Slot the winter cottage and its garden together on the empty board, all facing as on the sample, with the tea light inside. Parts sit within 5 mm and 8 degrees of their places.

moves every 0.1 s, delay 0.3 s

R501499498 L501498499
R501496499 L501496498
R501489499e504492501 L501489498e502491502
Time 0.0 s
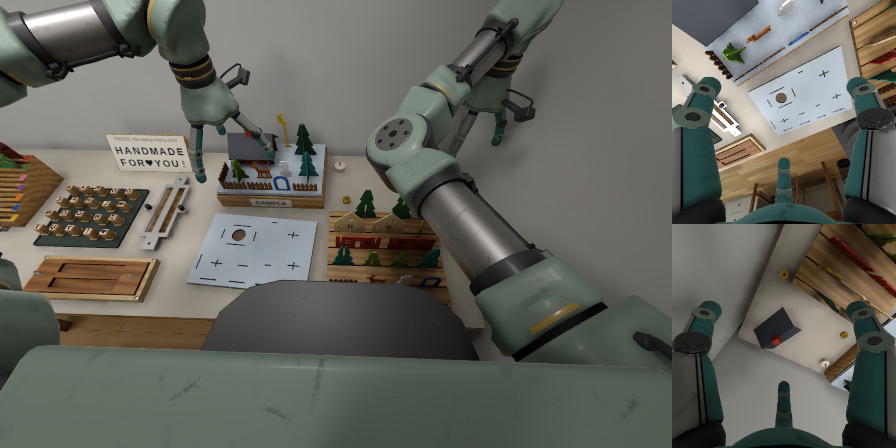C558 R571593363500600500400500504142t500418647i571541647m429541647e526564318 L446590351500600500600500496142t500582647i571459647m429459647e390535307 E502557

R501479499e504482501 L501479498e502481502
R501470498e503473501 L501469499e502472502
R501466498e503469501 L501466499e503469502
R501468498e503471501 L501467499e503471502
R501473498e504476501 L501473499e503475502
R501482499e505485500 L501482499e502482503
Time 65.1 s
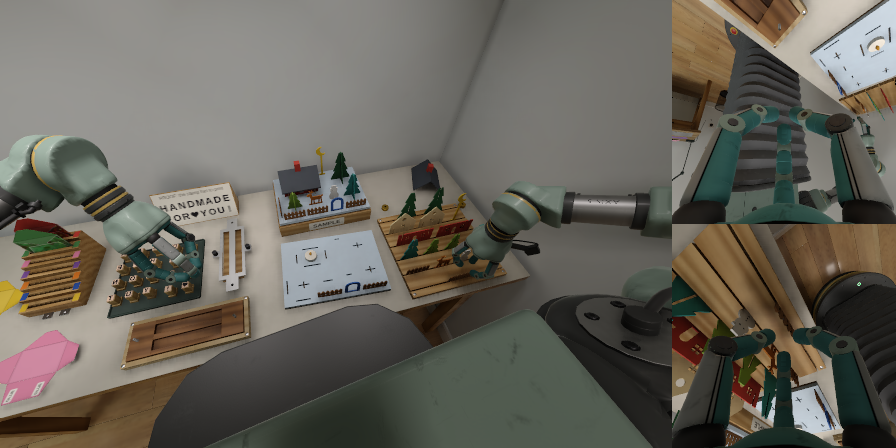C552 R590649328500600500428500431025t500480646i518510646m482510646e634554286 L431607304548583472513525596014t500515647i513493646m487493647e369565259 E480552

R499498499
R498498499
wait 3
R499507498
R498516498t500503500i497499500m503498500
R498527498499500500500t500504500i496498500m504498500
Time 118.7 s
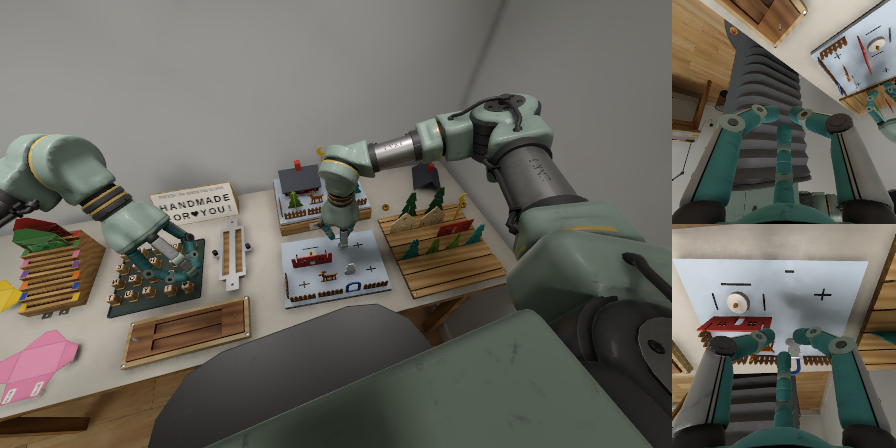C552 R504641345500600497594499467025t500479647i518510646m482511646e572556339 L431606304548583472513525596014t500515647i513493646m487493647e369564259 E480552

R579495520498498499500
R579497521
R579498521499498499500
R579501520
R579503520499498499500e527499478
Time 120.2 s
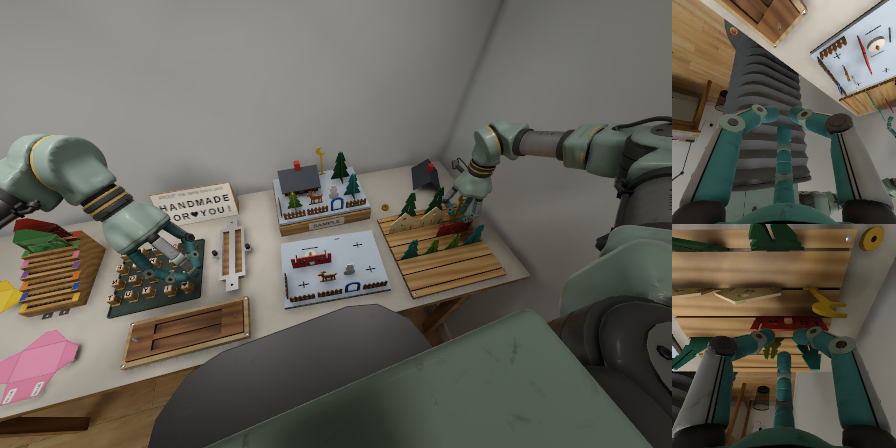C552 R594644370502600491596496472025t500479647i518510646m482511646e614554315 L431606304548583472513525596014t500515647i513493646m487493647e368565259 E480552

hold
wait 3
R498498498
R497498498
hold
hold
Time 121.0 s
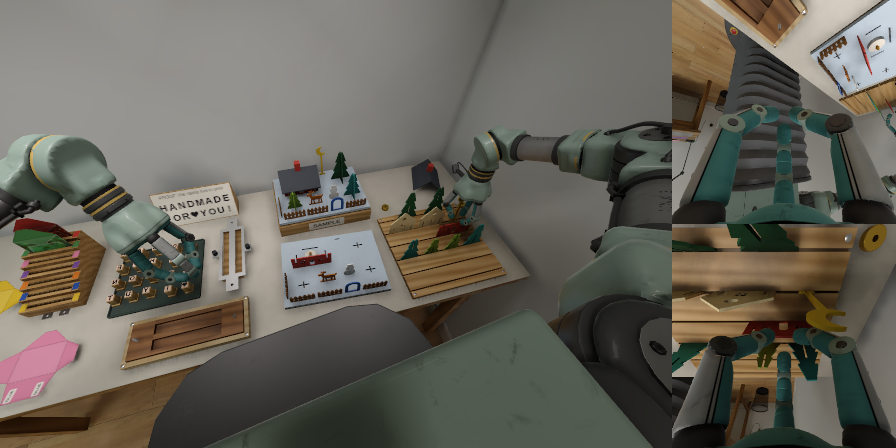C552 R596648370502600491596495473025t500479647i518510646m482510646e614556316 L431606304548583472513525596014t500515647i513493646m487493647e368565259 E480552

hold
hold
R500503498
R500508498t500504500i497498500m503498500
R500514497t500505500i496498500
R500516497t500505500m504498500
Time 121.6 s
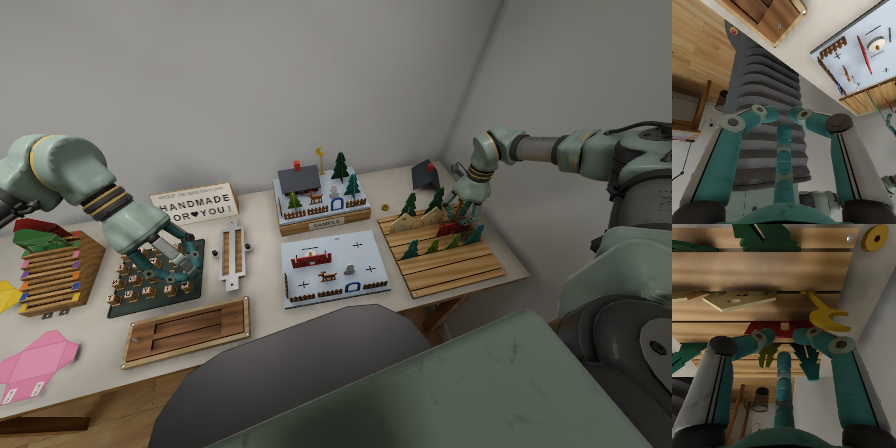C552 R595648370502600491596495473025t500479647i518510646m482511646e614556316 L431606304548583472513525596014t500515647i513493646m487493647e369565259 E480552

R501515497t500505500i496498500m504498500
R500511497t500505500i496498500m504498500
R500506498t500505500i496498500m504498500
Rt500505500i496498500m504497500
Rt500505500i496497500m504497500
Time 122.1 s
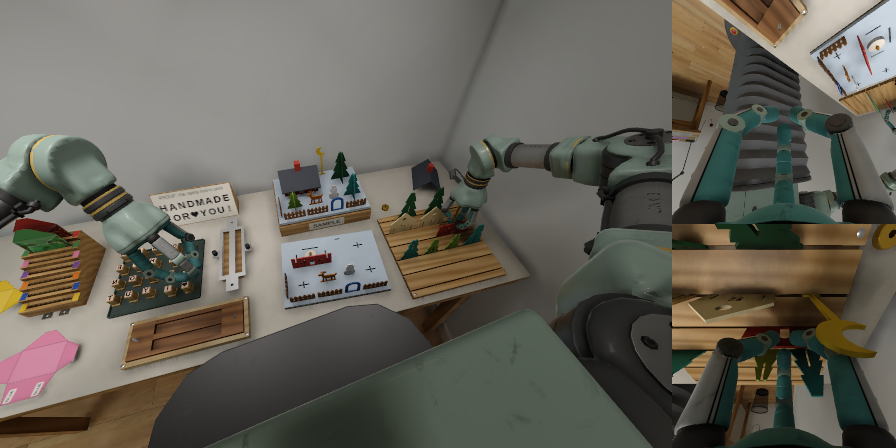C552 R596654370502600491596495473014t500486647i513508646m487508646e613558317 L431606304548583472513525596014t500515647i513493646m487493647e369565259 E480552

Rt500503500i496497500m502499500
Rt500499500i496497500m500500499
R500497498i495498500m500500499
R500491498t500506497i494497496m507495496
R498481498t500516492i484491488m519489489
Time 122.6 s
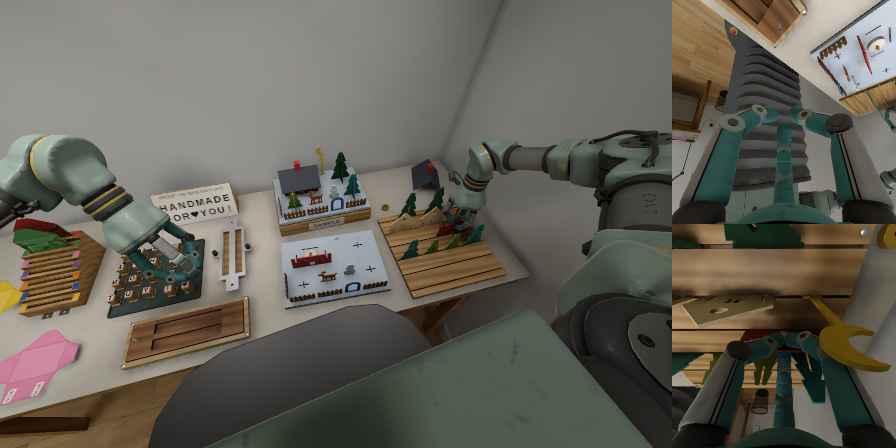C552 R596655370502600491596496473004t500491647i508504647m490506647e612559317 L431606304548583472513525596014t500515647i513493646m487493647e369565259 E480552

R493467498501500500500t500523486i476487479m528484480
R485456496t500523485i474485477m528484478
R470451494502500500500
R455452491502501501500i475486478
R440458490503501501500
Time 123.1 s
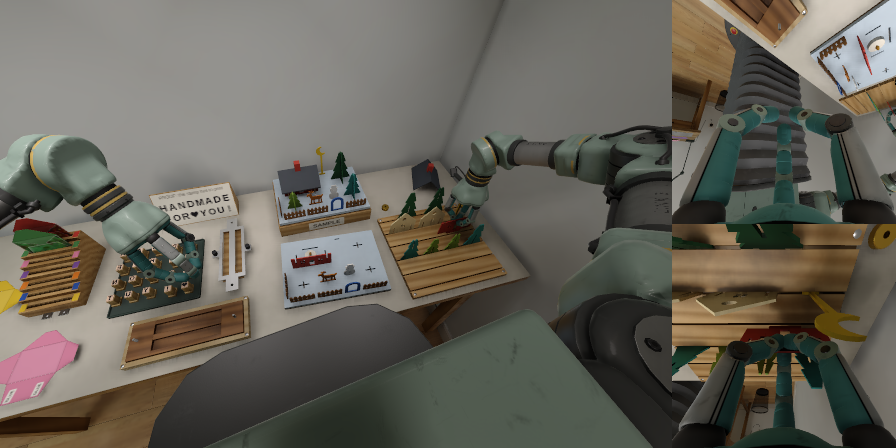C553 R595649369502600492596496473000t500494646i505503645m491505646e614557316 L431606304548583472513525596014t500515647i513493646m487493647e368565259 E480552

R431465488503501501500e485484514
R425472488503501501500
R423478487503501501500
R422484486504501501500
R421488486504501501500
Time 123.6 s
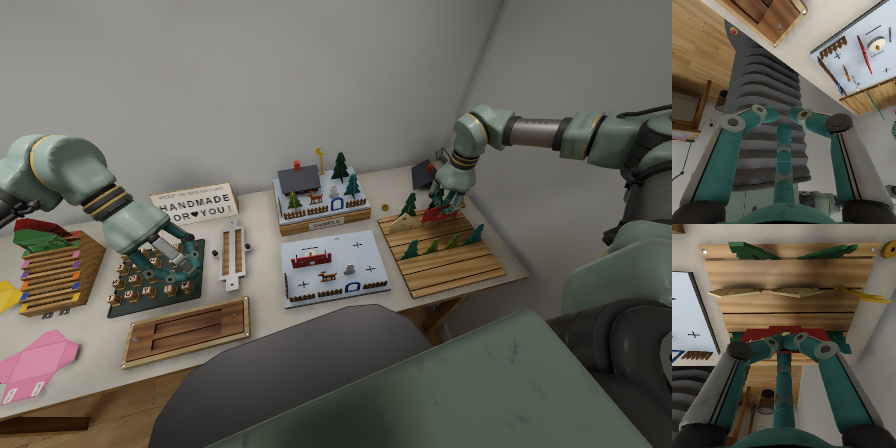C552 R574632367501600495596498472000t500494646i505503645m492505646e614550315 L431606304548583472513525596014t500515647i513493646m487493647e368565259 E480552

R421492485504502501500
R420495486504502501500
R420499486504502501500
R420502486504501502500
R421506486504501502500
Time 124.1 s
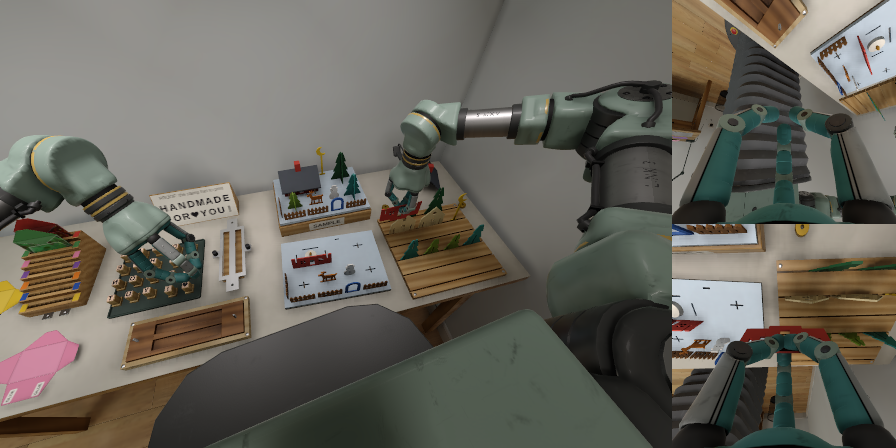C552 R542627362500600501595500470000t500494646i505503645m492505646e602547326 L431607304548583472513525596014t500515647i513493646m487493647e369565259 E480552

R422510486504501502500e432509524
R423515487
R425521487503501501500
R430529488503501501500
R437536488504501501500
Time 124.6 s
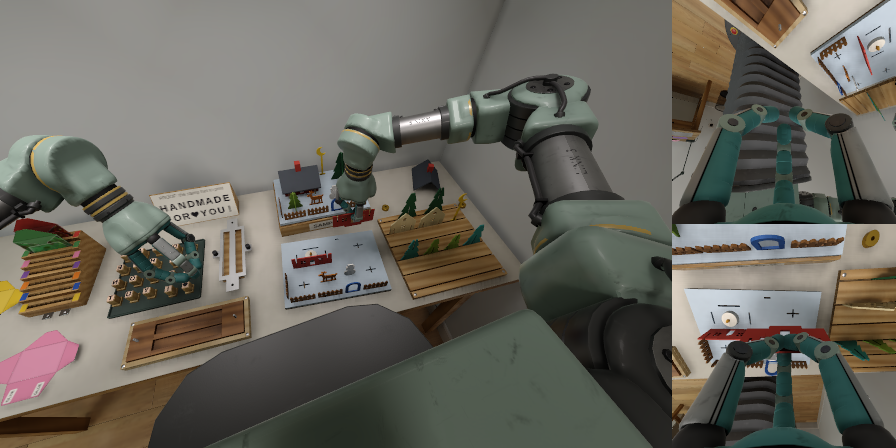C553 R509629357499600506595503468000t500494646i505503645m492505646e579549338 L431607304548583472513525596014t500515647i513493646m487493647e369565259 E480552

R453541491
R470541494503501501500
R486535497
R496525498
R500514499
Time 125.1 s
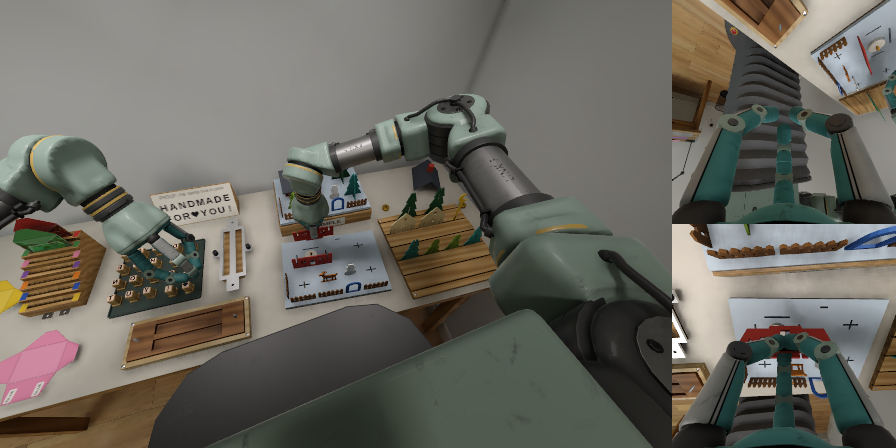C552 R483643353499599510594505467000t500494646i505503645m492505646e552558342 L432607304548583472513525596014t500515647i513493646m487493647e369565259 E480552

hold
hold
hold
hold
hold
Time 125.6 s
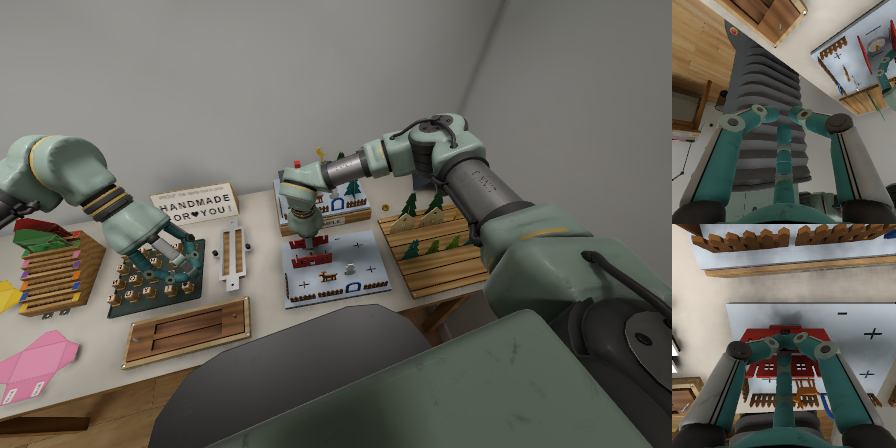C552 R481652353498599512594506466000t500494646i505503645m492505646e547566341 L431607304548583472513525596014t500515647i513493646m487493647e369565259 E480552

hold
R503499499
hold
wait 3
R501500500
R501502499499501501500
